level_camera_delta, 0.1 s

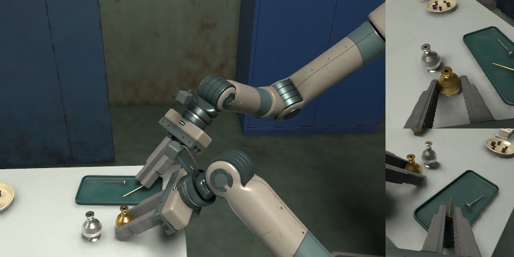R -100 605 751, -63 63 -46, -59 0 81, 14. L -122 611 618, -74 65 18, 24 0 97, 40. Camera 634, 1 53 85, 100 -1 0

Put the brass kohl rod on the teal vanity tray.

R499501500500500499495 L500500500500500500492
